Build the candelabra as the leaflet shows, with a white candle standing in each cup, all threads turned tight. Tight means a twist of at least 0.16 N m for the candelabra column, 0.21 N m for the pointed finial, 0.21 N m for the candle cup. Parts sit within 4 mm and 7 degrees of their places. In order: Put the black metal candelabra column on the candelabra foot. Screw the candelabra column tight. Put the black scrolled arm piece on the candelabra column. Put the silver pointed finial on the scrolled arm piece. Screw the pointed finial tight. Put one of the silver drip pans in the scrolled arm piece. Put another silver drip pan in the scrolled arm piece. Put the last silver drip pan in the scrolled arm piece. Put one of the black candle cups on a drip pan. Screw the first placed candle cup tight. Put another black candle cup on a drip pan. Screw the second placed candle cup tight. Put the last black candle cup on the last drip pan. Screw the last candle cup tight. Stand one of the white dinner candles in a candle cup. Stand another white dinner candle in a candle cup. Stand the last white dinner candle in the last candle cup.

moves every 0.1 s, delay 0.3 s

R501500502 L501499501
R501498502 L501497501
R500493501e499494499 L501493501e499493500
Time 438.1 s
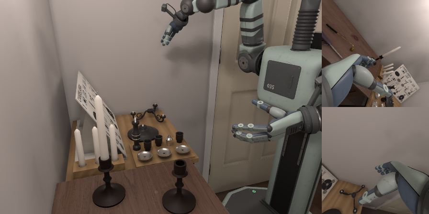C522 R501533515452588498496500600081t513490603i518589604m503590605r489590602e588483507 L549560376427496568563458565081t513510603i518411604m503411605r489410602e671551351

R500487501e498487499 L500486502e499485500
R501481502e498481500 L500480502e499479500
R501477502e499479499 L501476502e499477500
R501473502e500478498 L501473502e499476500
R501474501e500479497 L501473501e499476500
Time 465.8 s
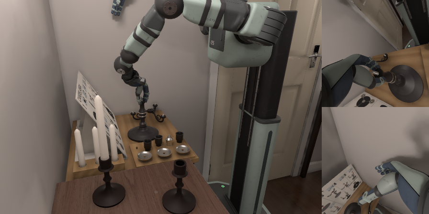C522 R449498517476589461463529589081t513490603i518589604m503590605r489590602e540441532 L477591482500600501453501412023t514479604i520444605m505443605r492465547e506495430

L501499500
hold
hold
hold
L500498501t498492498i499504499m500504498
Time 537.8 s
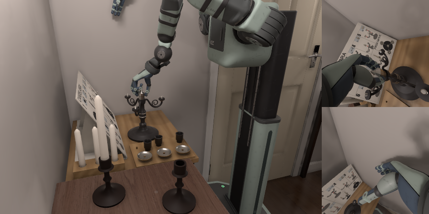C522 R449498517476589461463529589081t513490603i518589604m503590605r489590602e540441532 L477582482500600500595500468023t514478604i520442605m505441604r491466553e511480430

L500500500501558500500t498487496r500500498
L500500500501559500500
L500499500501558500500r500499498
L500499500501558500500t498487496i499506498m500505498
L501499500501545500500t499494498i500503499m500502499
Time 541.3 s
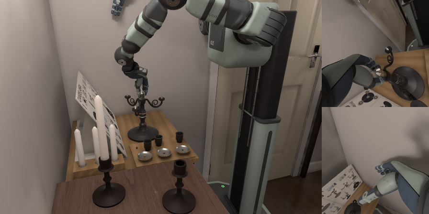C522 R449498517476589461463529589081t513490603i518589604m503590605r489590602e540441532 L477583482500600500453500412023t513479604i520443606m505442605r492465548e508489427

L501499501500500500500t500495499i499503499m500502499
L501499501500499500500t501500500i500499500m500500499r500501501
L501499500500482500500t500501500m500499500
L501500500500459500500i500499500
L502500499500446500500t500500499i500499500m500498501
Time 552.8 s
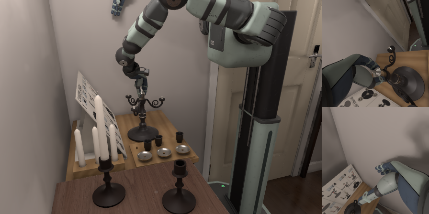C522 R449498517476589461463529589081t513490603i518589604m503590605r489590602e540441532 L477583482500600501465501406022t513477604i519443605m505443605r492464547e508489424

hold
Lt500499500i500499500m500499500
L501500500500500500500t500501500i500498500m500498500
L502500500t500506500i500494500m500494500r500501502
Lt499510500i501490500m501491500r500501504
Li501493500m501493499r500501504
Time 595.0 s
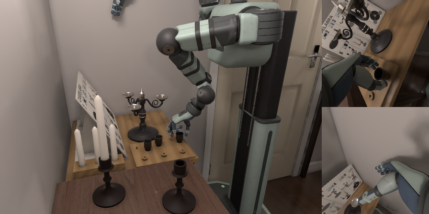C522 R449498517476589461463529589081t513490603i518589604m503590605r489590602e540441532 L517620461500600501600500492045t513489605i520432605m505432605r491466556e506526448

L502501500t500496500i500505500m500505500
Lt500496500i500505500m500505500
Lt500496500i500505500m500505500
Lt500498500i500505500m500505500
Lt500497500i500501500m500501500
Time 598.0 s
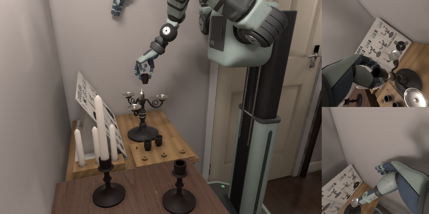C522 R449498517476589461463529589081t513490603i518589604m503590605r489590602e540441532 L477565487500600500599500511025t513480604i520443606m505442605r491464547e513476443

L480517513501498501500e492528514
L488510507e493522506
Le496512502
L500500499500500501500
hold
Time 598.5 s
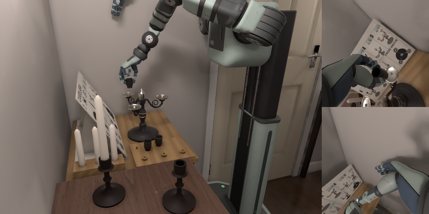C522 R449498517476589461463529589081t513490603i518589604m503590605r489590602e540441532 L461574498500600500599500517025t513480604i520443606m505442605r491464547e509489452

hold
hold
hold
hold
Lt503483495i498510497r500499499
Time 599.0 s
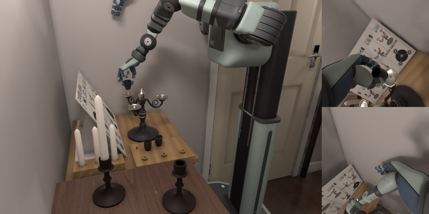C522 R449498517476589461463529589081t513490603i518589604m503590605r489590602e540441532 L460575498499600500599501517025t513480604i520443606m505442605r491464547e509490453

hold
hold
hold
L501499498
hold
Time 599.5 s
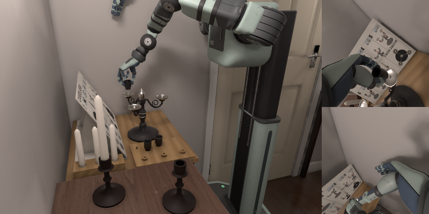C522 R449498517476589461463529589081t513490603i518589604m503590605r489590602e540441532 L460575498499600500599501517025t514480604i520443606m505443605r491463546e509490453

hold
hold
L501504499
L501508499
L501510499
L501509499
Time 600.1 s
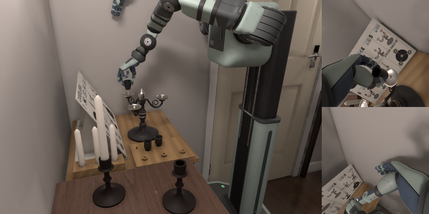C522 R449498517476589461463529589081t513490603i518589604m503590605r489590602e540441532 L460575498499600500599501517025t514480604i520443606m505443605r491463546e509490453

hold
L502501500
Lt501482495
hold
hold
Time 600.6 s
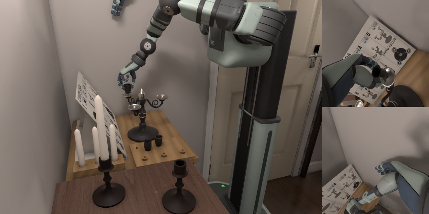C522 R449498517476589461463529589081t513490603i518589604m503590605r489590602e540441532 L460579498499600500599501517025t514480604i520443606m505443605r491463546e509492453

L501500499
L501501499
L502502499
L502503500
L502503500
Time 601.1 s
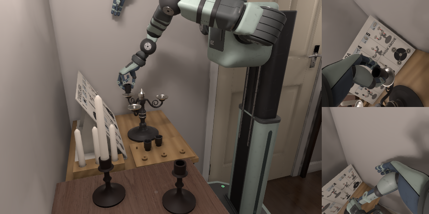C522 R449498517476589461463529589081t513490603i518589604m503590605r489590602e540441532 L460580498499600500599501517025t513480604i520443606m505443605r491463546e509493453

L501504499e497509498
L501503499e497509496
L501501499
L501499499
hold
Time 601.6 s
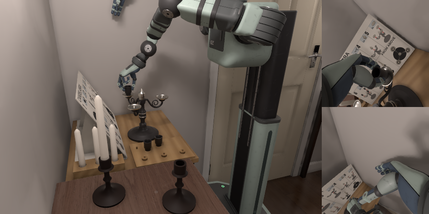C522 R449498517476589461463529589081t513490603i518589604m503590605r489590602e540441532 L460581498499600500599501517025t513480604i520443605m505443605r491463546e508495453

hold
hold
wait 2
L501500500500523500500t500483496
L501500500500546499500
L501500499500557499500t501483496i499508498m500507498
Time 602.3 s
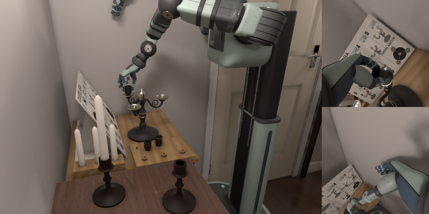C522 R449498517476589461463529589081t513490603i518589604m503590605r489590602e540441532 L460581498499600500599501517025t513480604i520443605m505443605r491463546e508495453

L501500499501558500500t502484496
L501500499501558500500
L501500500500558500500t501484496
L501500500500558500500t500484496m500506498
L501500500500558500500
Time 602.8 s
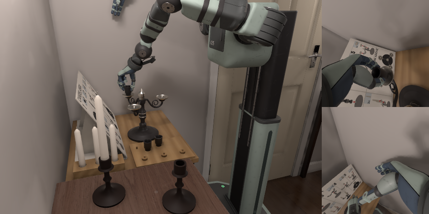C522 R449498517476589461463529589081t513490603i518589604m503590605r489590602e540441532 L460581498500600500579500439025t513481605i520443605m505443605r491463546e507491431

L501500500500558500500
L501500500500554499500
L501499500500535499500
L501499499500514500500
hold
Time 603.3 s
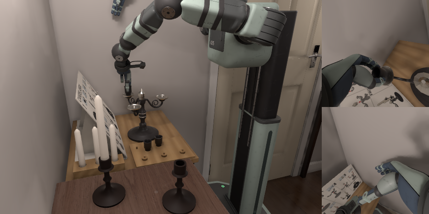C522 R449498517476589461463529589081t513490603i518589604m503590605r489590602e540441532 L460581498499600500488500401025t514481605i520443605m505443605r491463546e505500437

hold
L501500500t499488498i499506499m500505499
L501501500500496499500t500496499i500502499m500502499
L501500500500477499500t500501500i500500499m500500499
L502500499500456500500i500499500m500499500
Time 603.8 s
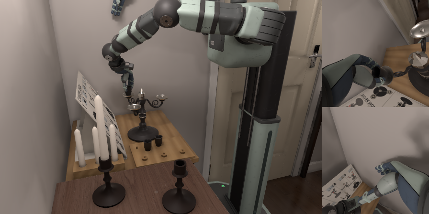C522 R449498517476589461463529589081t513490603i518589604m503590605r489590602e540441532 L460581498499600500467500406025t514481605i520443605m505443605r491463546e504502440

L503499499500445500500t501500500e505479469
L503498499500442500500t501500500i500499500m500498500
L502498499500442501500t501503500i500497500m500497500
L501499499499442501500t500504500i500496500m500496500
L500499500499443500500t500503500m500496500
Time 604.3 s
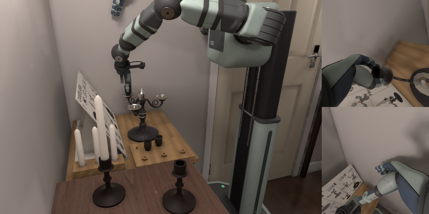C522 R449498517476589461463529589081t513490603i518589604m503590605r489590602e540441532 L460582498501600501529500404029t513483605i520441605m505441605r491463546e506493429

L500499500500443500500t499496500i499502500m500499500r500503509e499504539
L500499500500442501500t499493500i500505500
L500499500500445501500i500505500
L501499500499465500500t500494500i500500499
L502499500499490500500t501496499i499502499m500502499
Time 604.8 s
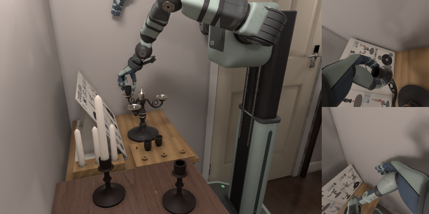C522 R449498517476589461463529589081t513490603i518589604m503590605r489590602e540441532 L461581498500600501597500476034t513484605i520439605m505436605r491466551e507492443

L501500498499520500500t502491498i499505499m500504499r500500498
L500500498500544500500t502493498
L500500498501556499500t500494499r500500497
L501500498501558500500t499492498e498498451
L501499499501559500500t498491498i499506499m500502500r500500498
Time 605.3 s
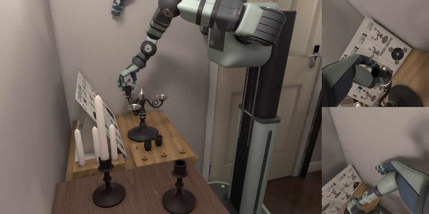C522 R449498517476589461463529588081t513490603i518589604m503590605r489590602e540441532 L461581499500600499600500496027t514479605i520441605m505439605r491466554e507492444

L500500499501558500500t498489497m500503499r500500498
L500500500501559500500t499489497i499508498m500504499r500500498
L500499500501559500500t499487497m500504499r500499498
L500499500501559500500r500499498
L500499500501555500500t499490497i500505499m500503499
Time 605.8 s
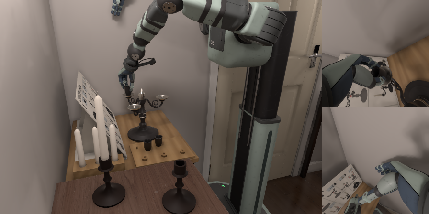C522 R449498517476589461463529589081t513490603i518589604m503590605r489590602e540441532 L461582498501600500549499413026t514479604i520441605m505440605r491466551e506493429

L500499500501536501500t500497499i500502500m500501500r500501500
L500499500501511501500t500501500i499500500m500499500r500501501
L501499500501481501500i499499500
L501499500500457500500t499500500m500498500r500500501e503483472
L502499499500445500500t499500500i500498500
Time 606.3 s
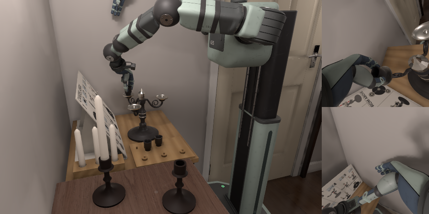C522 R449498517476589461463529589081t513490603i518589604m503590605r489590602e540441532 L460582498500600500469500405027t515480604i520441605m505440605r491466549e504501439

L502499499500443500500t500502500i500497500m500497500
L501499500500442500500m500499500
L500499501499443500500
L500499501499442501500m500501500e500497526
L500499501500442501500t499498500i500502500m500501501r500500505
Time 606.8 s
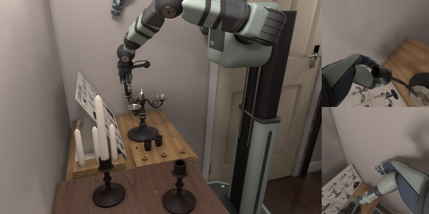C522 R449498517476589461463529589081t513490603i518589604m503590605r489590602e540441532 L461582498501600501548500412032t514483605i520438605m505437605r491466550e506492428

L500499500500442501500t499495500i500505500m500504501
L501499500499445500500t499495500m500504500
L502499501499465500500t499500500i500505500m500505500
L502499500499490500500t500501500i500499500m500506500
L501500498500521500500t501495499i500502499m500503499
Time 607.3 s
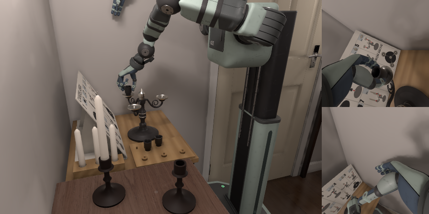C522 R449498517476589461463529589081t513490603i518589604m503590605r489590602e540441532 L460581498500600501600500496029t513481605i520440605m505440606r491466554e507494449

L501500498500544500500t502488498i500504499m500504498r500500499
L502500499501555500500t501485497i499507499m500505498r500500497
L502500499501558500500t500488497i499505499e498499452
L501499500501558500500t499488497i499507499m500506498
L501500500501559500500t499488497i499508498m500507497r500500498
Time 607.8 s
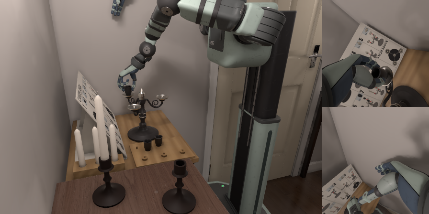C522 R449498517476589461463529589081t513490603i518589604m503590605r489590602e540441532 L460582498500600500597500476026t514480605i520441605m505441605r491466554e507491439

L501500501501558500500t499487496r500500498
L501499500500558500500r500500498
L501499500500558500500m500506498r500499498
L501499500501554500500r500499498
L502499500501534500500
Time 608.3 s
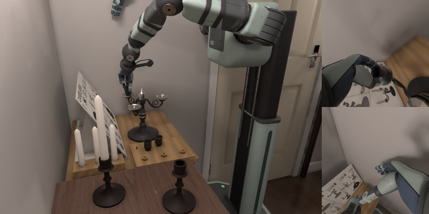C522 R449498517476589461463529589081t513490603i518589604m503590605r489590602e540441532 L460582498500600500529500404025t513480604i520442605m505442605r491466551e506495431

L502499500500514500500r500499498
hold
hold
hold
hold
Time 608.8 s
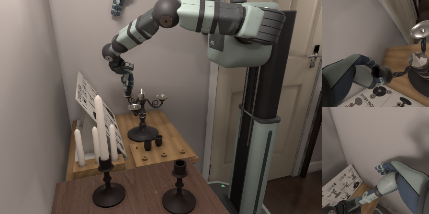C522 R449498517476589461463529589081t513490603i518589604m503590605r489590602e540441532 L460582498500600500467500406025t513480604i520442605m505442605r491465548e504502439

hold
L501499501
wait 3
L501499500t499489498i499505499m500504499
L501498499501497500500t500496500i500502500m500501500
L501498500501477500500t500501500i500499500m500499500
L501499500500456500500e504480470
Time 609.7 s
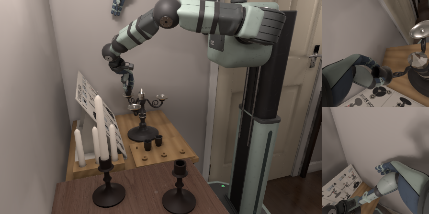C522 R449498517476589461463529589081t513490603i518589604m503590605r489590602e540441532 L460582498500600500467500405026t513480604i520442605m505442605r491464547e504502440

L502499499499445500500i500499500m500499500
L503499499499443500500t501500500i500499500m500498500
L502498500500442501500t501502500i500497500m500497500e503490493
L501499500500442501500m500497500
L500499500500442500500
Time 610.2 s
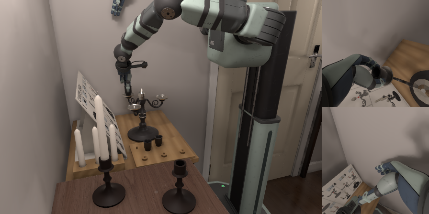C522 R449498517476589461463529589081t513490603i518589604m503590605r489590602e540441532 L460582498501600500538500408030t512482604i520440605m505440605r491464547e506493429

L500500500499442500500t500497500i500502500m500502500r501502508
L500499500499441500500t500494500i500505500m500505500
L500499501499445501500i500505500e503517555
L501499500499465501500t499500500i499500500m500505500
L502500499499490500500t501496499i499501499m500501499
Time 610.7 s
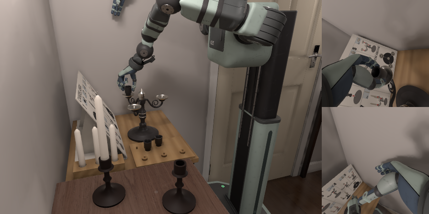C522 R449498517476589461463529589081t513490603i518589604m503590605r489590602e540441532 L460581498501600501599499486029t513482604i520440605m505440605r492466553e507492443

L501500498500521500500t501491498i499503499m500504498r500499499
L501500498500544500500t502486496i500507498m500507497r500500497
L501499497501555500500t501486497
L501499498501558500500r500500498
L501499499501559500500t498488497i499506499r500500498
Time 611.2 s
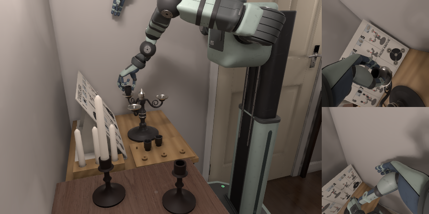C522 R449498517476589461463529588081t513490603i518589604m503590605r489590602e540441532 L460582499500600500599500486026t514480604i520442605m505441605r492466554e507493443

L500499500500559500500m499507498r500500498e499509478
L500499500501559500500r500500498
L500499500501558500500
L500499500501559501500t498487497r500500498
L500499500501555501500t498490498i499504499m500504499
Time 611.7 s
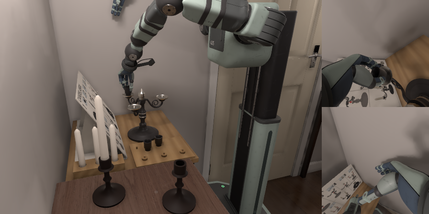C522 R449498517476589461463529589081t513490603i518589604m503590605r489590602e540441532 L461582498501600499549499413025t514479604i520442605m505441605r492466551e506493429

L500499500501536500500t499497500i500501500m500501500r499500500
L500499500501512500500t500501500i500499500m500499500r500500501
L500499500501481501500
L501499500500456501500i500499500m500499500
L502498499500445500500t499500500i500499500m500498500
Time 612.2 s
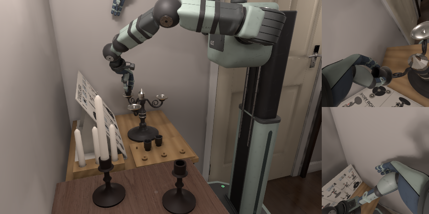C522 R449498517476589461463529589081t513490603i518589604m503590605r489590602e540441532 L460582498500600500469500405027t515481605i520442605m505441605r492466549e504502439

L502498499500443500500t500501500i500497500m500497500e504488479
L501499500500442500500t500502500
L500500500500442500500
L500500501499442501500i500499500r500500503
L500499501499442501500t499497500i500501500m500501500r500500506
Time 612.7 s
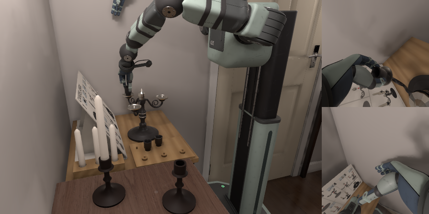C522 R449497517476589461463529589081t513490603i518589604m503590605r489590602e540441532 L461581498500600500548500412031t514483605i520439605m505438605r492466550e506494428

L500498501500442501500t499494500i500504500m500504500e500510551
L500498500500445501500
L501499500499465500500t499500500i500504500m500504500
L501500500499490500500t501497499i500501500m501500500
L501500499500520500500t502491498i499503499m500502499r500500499
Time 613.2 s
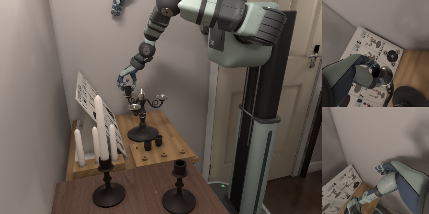C522 R449498517476589461463529589081t513490603i518589604m503590605r489590602e540441532 L460581498500600501600500505028t512481605i520440605m505440605r492466555e507495448

L501500498500544499500t502485497i499505499m500505499r500500497
L501499497500556500500t501485497i499506499m500507498
L501499498501558500500r500500498e499498451
L500499499501558500500t498487497r500500498
L500500500501559500500i499507498r500500498
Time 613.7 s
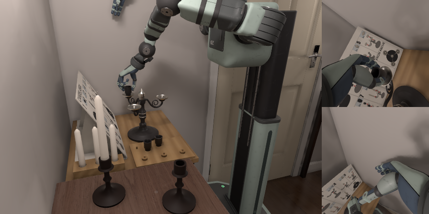C522 R449498517476589461463529589081t513490603i518589604m503590605r489590602e540441532 L461582498500600500594499466026t515479604i520441605m505440605r492466553e506492438

L500499500501559500500t498487496r500500498
L500499500501559500500
L499499500501558500500t498486496i500505499r499500498
L500499500501555501500
L500499501501536501500r500499498
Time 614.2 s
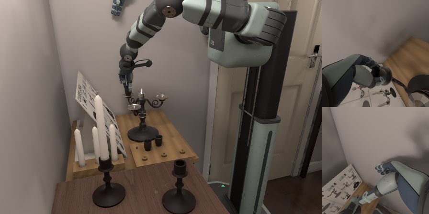C522 R449498517476589461463529589081t513490603i518589604m503590605r489590602e540441532 L461582498501600499520499402026t514479604i520442605m505441605r492466550e506495430

L501499501501515500500
hold
Lt497486496r500499499
Lt498490497i499504499m500505498
Lt499496500i500501500m500502500
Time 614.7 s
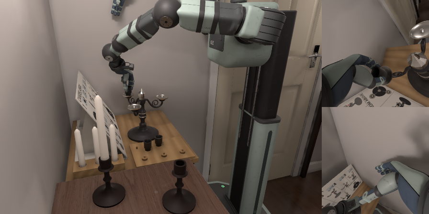C522 R449498517476589461463529589081t513490603i518589604m503590605r489590602e540441532 L460582498500600500468500405025t514479604i521442605m505441605r492465548e504502439

L500499500500497501500t501500500i500499500m500499500r500501501
L500499500500478501500t501500500
L501499500500456500500t500500499i500499500m500499500e503483469
L502499500500445500500t500500499i500499500m500498500
L503499499500443500500t500502500i500497500m500497500
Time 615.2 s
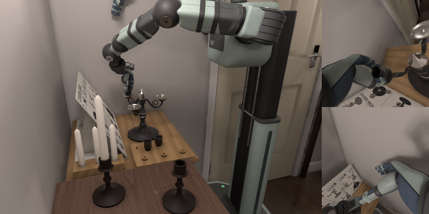C522 R449498517476589461463529589081t513490603i518589604m503590605r489590602e540441532 L460582498500600500472500404028t515481605i521441605m505440605r492465548e504502439

L502498500500442500500
L501499500500442501500t500502500r500500501e501494509
L500499501499442501500r500500502
L499499500499442500500t498498500i499502500m500501500r500501507
L499499501500442500500t498495500i499505500m500505500
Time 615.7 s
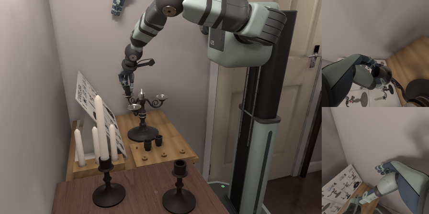C522 R449498517476589461463529589081t513490603i518589604m503590605r489590602e540441532 L461581498501600501565500424034t514484604i521438605m505437605r492465548e506493428

L500499500500445501500e502517554
L502499500499465501500t500499500i500505500m500505500
L502500500499490500500i500501500m500501500
L501501499499521499500t501494499i500502499m500503499r500500499
L501500498500544499500t501488498i499505499m500505498r500500497
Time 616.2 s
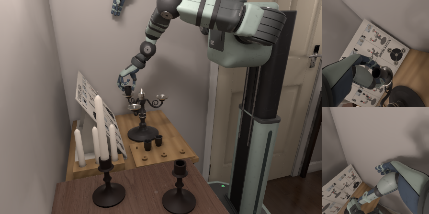C522 R449498517476589461463529589081t513490603i518589604m503590605r489590602e540441532 L460581498499600501599501515028t512482604i520441605m505440605r492466555e507497451

L502499497501555500500t501487497i499505499m500506498
L502499498501558500500t500487497i499506499m500507498r500500498
L501499499501559500500t499488497r500500498
L500499499501558500500t498489497i499507498r500500498e499509479
L500499499501558500500r500500498
